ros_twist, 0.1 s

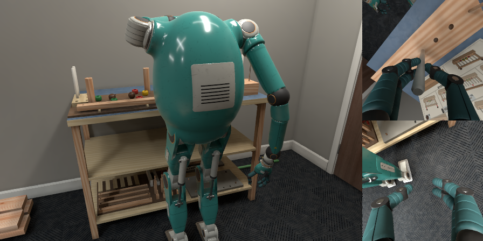R -99 -324 413, 30 13 -94, -24 -95 -21, 39, tips 0 -29 145, 12 28 147, -12 28 147. L 339 -258 1004, -2 -2 -100, 72 69 -3, 4, tips 0 11 145, 12 -12 146, -12 -8 146. Base. Camera -1058 403 1237, 89 -28 -37, -31 -95 -1

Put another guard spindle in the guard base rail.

right_twist: {linear: {x: 0.000, y: 0.000, z: 0.000}, angular: {x: 0.00, y: 0.00, z: 0.00}}
right_gripper: {position: 0.040}
right_thumb: {thumb_x: 0.000, thumb_y: 0.000, thumb_z: 0.000}
right_index: {index_x: 0.000, index_y: 0.000, index_z: 0.000}
right_middle: {middle_x: 0.000, middle_y: 0.000, middle_z: 0.000}
left_twist: {linear: {x: 0.000, y: 0.001, z: -0.025}, angular: {x: -0.02, y: 0.00, z: 0.00}}
left_gripper: {position: 0.000}
left_thumb: {thumb_x: 0.000, thumb_y: 0.000, thumb_z: 0.000}
left_index: {index_x: 0.000, index_y: 0.000, index_z: 0.000}
left_middle: {middle_x: 0.000, middle_y: 0.000, middle_z: 0.000}
cmd_vel: {linear: {x: 0.000, y: 0.000}, angular: {z: 0.00}}
